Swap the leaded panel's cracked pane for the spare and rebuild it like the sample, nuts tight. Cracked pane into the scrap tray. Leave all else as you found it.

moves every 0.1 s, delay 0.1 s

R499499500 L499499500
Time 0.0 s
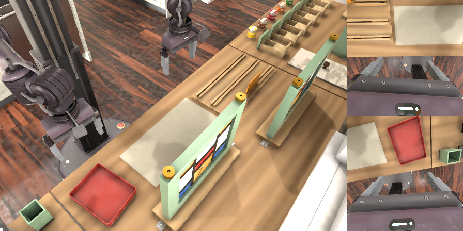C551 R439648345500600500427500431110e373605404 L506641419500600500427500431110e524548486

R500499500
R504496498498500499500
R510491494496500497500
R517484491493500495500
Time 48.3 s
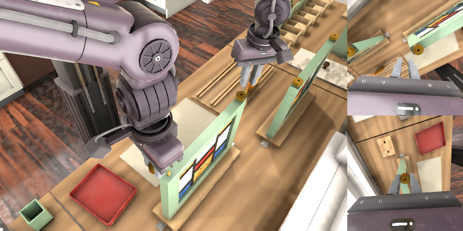C551 R492617311500600500437500577024e432510287 L551621376499600501402500480031e562525443

hold
hold
hold
R496501500500504500500 L499495501
R492504500500511500500 L499490501e499491497
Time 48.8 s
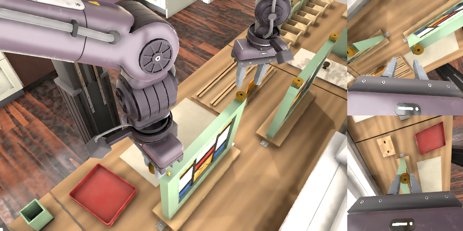C551 R492617311500600500437500578024e431511287 L551620376499600501402499480042e562525443

R487512499500520500500 L497483498500509500500e499482495
R482521498500527500500 L495477495500522500500e498477494
R480528497500530499500e487528492 L494480493500533500500e496476490
R480532497500530499500e485533493 L494489491500540500500e496481486
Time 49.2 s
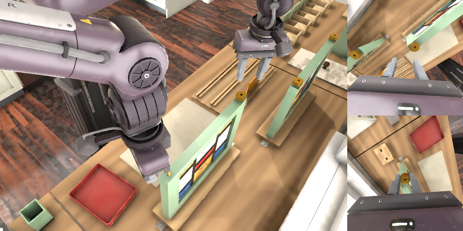C551 R486624310500600500466500594024e426518284 L550613374499600500400499503042e561515441

R481535496500529500500 L494496490500544500500e497488485
R483536497500528500500 L494499490500546500500e497492483
R484538499500527500500e491531498 L494502492500546500500e498497485
R485539499499525500500e490534500 L494503492499545500500e498500486
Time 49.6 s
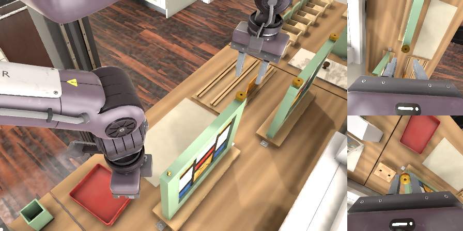C551 R478640308500600501511500599024e421531283 L547611370500600501424499565042e560511435

R484540499499524500500e493529501 L494510492499541500500
R485540499500523499500e498524503 L495518493500536500500
R486542498500521499500 L497524496500524500500
R489544498500519500500 L498526499
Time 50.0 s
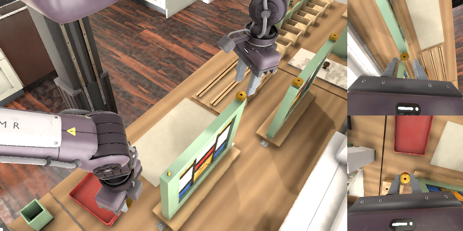C551 R471659307500600500546500589024e419543284 L545617366500600501473499596042e560513429

R491546500500516500500 L499519501
R493546501500512500500 L500507502499500500500
R495541501499507499500
R498533501499503499500
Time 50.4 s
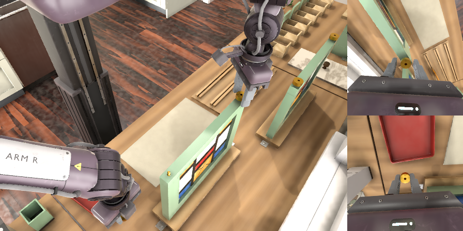C551 R468680306499600501564500577024e422555287 L545624366500600500477500597042e560516428

R499523501
R500515501
R500507501
R500502501
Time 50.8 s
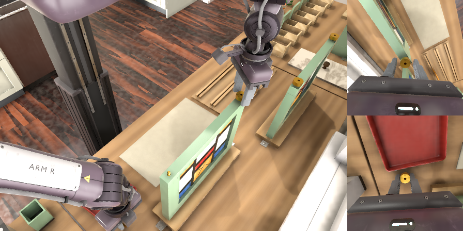C551 R467689306500600500565500576024e425560289 L545624366500600500477500597042e560516428

hold
hold
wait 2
L500500500
L501500500
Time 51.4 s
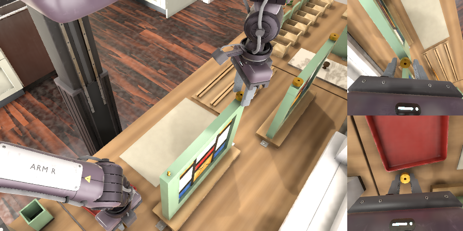C551 R467689306500600500565500576024e425560290 L545624366500600500477500597042e560516428

hold
hold
L500499500500500500460
L500499500500500500460
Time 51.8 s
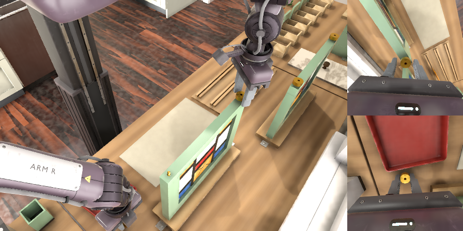C551 R467689306500600500565500576024e425560290 L546624366500600500477500597042e560516428

L499500501500500500460
L499500501
L500499500500500499473
L500499499
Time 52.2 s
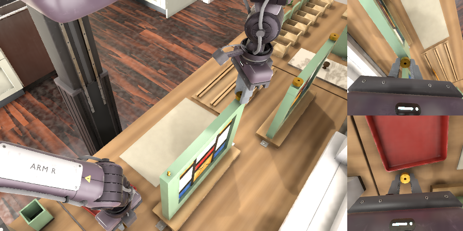C551 R467689306500600500565500576024e425560290 L545624366500600501477499597024e560516427

hold
L500499499499483500500
L499498500499461500500
L499498500500447500500e502510503
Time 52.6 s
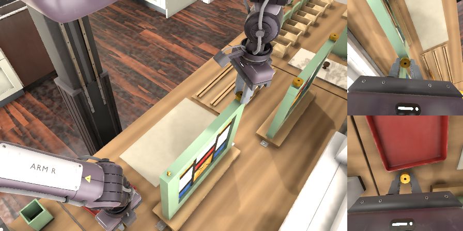C551 R467689306500600500565500576024e425560290 L545624366500600500452500588026e560518429

L499498500500443500500
L499498500500443500500
L500497500500444500500e502510502
L500497500500444500500
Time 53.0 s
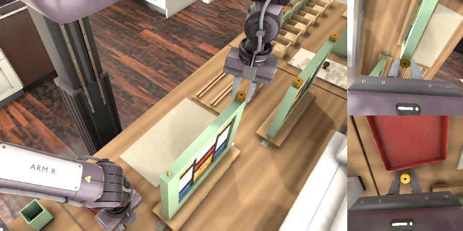C551 R467689306500600500565500576024e425560290 L545624366500600500403500523027e561523430

L500497500500444500500
L500497501500444500500e501507503
L500498501500445500500
L500498501500461500500
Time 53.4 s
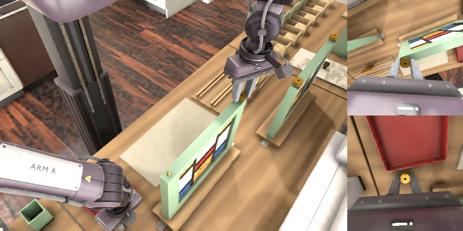C551 R467689306500600500565500576024e425560289 L545623366500600500418500443027e562527432

L499498501500483500500
hold
hold
L499498501500500500510
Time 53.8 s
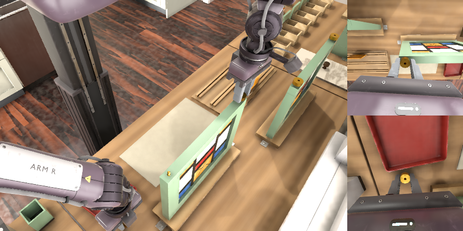C551 R467689306500600500565500576024e425560289 L545623366500600500427500431026e562528432

L499499501500500500508
hold
hold
hold
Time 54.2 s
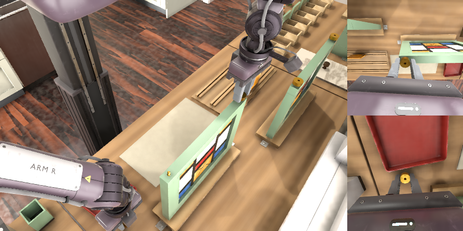C551 R467689306500600500565500576024e425560290 L545623366500600500427500431034e562528432

hold
L500499501500505500500
L500500500500521500500
L500501500500536500500
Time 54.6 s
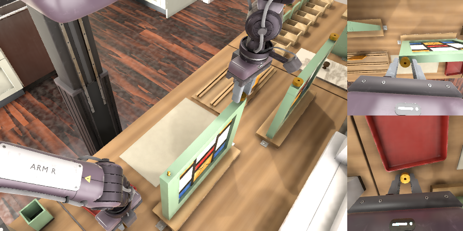C551 R467689306500600500565500576024e425560290 L545623366500600500418500442034e562527432

L499501501500542500500e499492495
L499501501500542500500
L500501500500542500500
L500501500500542500500e499492496
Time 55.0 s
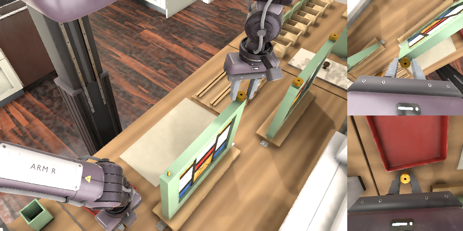C551 R467689306500600500565500576024e425560290 L545624366500600500400500503034e562524431

L500501501500542500500
L499501501500537500500
L499500501500520500500
L499500501500506500500
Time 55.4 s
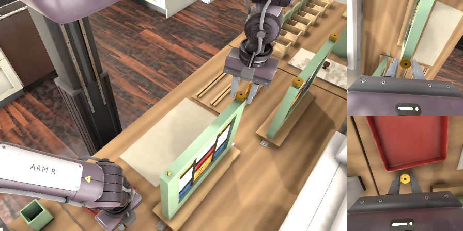C551 R467689306500600500565500576024e425560289 L545624366500600501414499551034e561522430

hold
hold
L500499501500499500466
hold
hold
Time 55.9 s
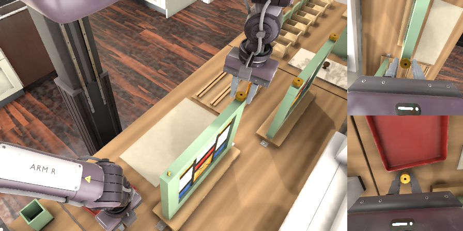C551 R467689306500600500565500576024e425560289 L545624366500600501414499551034e561522430

hold
hold
hold
L499500500499506500500
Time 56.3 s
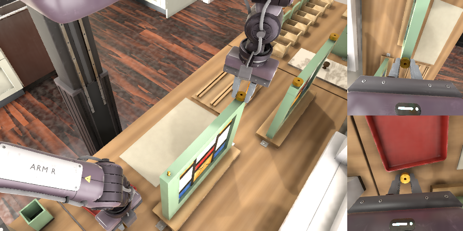C551 R467689306500600500565500576024e425560289 L545624366500600501414499551024e561522430

L499500500499524500500e498493495
L500500500500539499500
L500500500500544499500
L500500500499545500500
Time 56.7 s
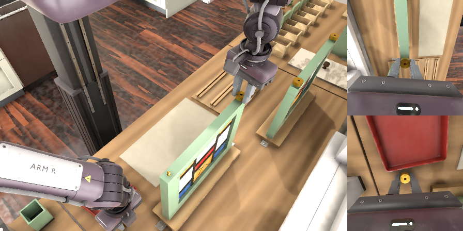C551 R467689306500600500565500576024e425560289 L545624366500600500449500586024e560518428

L499500500499545500500e497490495
L499500500499545500500
L499500500500546500500
L499500500500546500500
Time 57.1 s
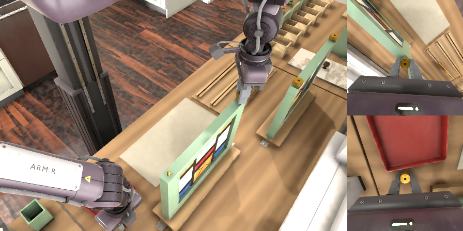C551 R467689306500600500565500576024e425560289 L545624366500600500508500600024e559515427

L499500500499545500500e500500499
L499500500500539500500
L499500501500522501500
hold
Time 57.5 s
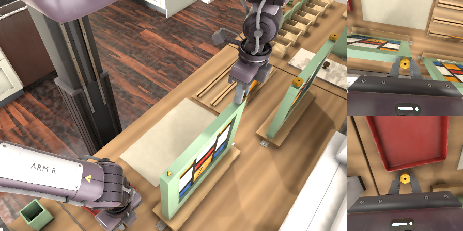C551 R467689306500600500565500576024e425560290 L545624366500600500565500576024e559513426

L499500501500501500500
hold
R499502501
L499500500500494500500
L499499500500476500500
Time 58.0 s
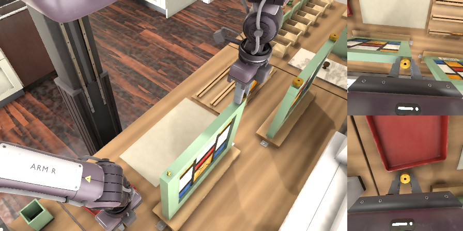C551 R467689306500600500565500576024e425560290 L545624366500600500565500576024e559513426

L499499500500460500500
L499498501500454500500
L499497500499454500500e502508504
L499497500500454500500
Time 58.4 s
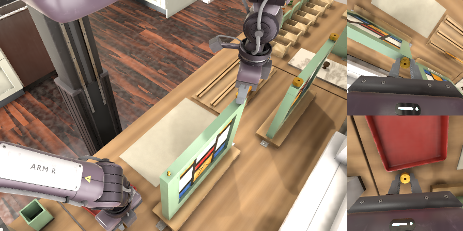C551 R467689306500600500565500576024e424560289 L545624366500600500511500599024e560517428

L499496500500454500500
L499495500499454500500
L499495500499453500500e501507502
L499494500500453500500e501504501
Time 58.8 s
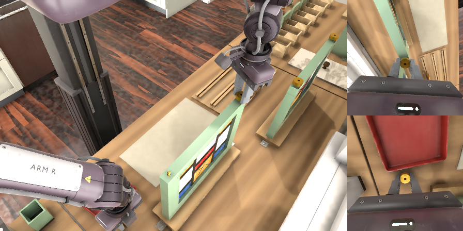C551 R467689306500600500565500576024e424560289 L545624366500600500444500583024e561522430

L499494500500460500500
L500498501500478500500
L500500501500493500500
hold
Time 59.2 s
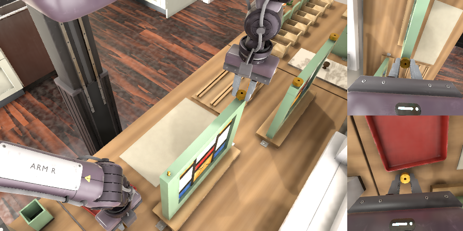C551 R467689306500600500565500576024e425560290 L545623366500600500413500549024e561523431

hold
hold
hold
L499500501
hold
hold
R499502501500500500520
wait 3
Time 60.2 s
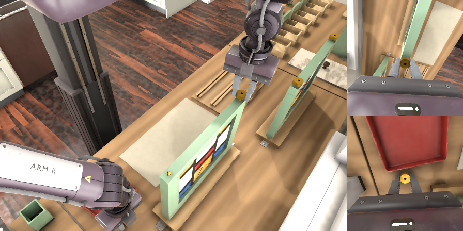C551 R467689306500600500565500576024e425560290 L545623366500600500412500548024e561523431

hold
L499499501
hold
R499487501 L499494501
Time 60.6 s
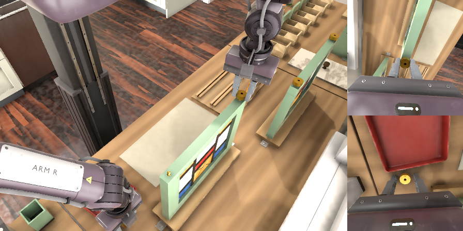C551 R467690306500600500565500576044e425560290 L545623366500600500412500548024e561523431

R500471501 L499487502
R502458502500502500500e491475489 L502484507500496500500
R504450504500504500500e491472489 L507484514500491500500
R508446506500507500500 L511496522500486500500
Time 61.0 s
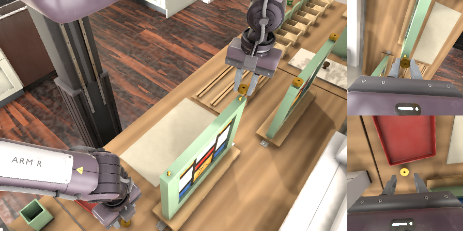C551 R468673307500600500568500574044e420550285 L547617369500600500409500542024e562521436

R511446508500509501500 L514514526500483500500
R513447509500510501500 L515531527500482500500e502513519
R514448509500512501500 L514542524500483500500
R515449510500513500500 L511547520500486500500
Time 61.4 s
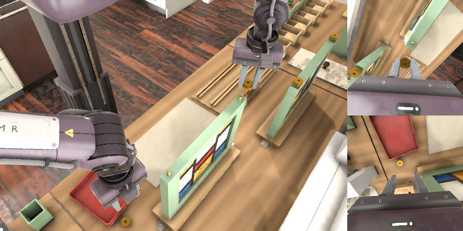C551 R474649310500600500578500562044e417541283 L553629379500600500401500517024e562526444

R516451510500514500500 L508549516500489499500
R518453512501517501500e515483499 L506551513499492499500
R522456515501519501500e524480501 L505552511499493500500
R527465518500522500500e535479504 L505552510500494500500
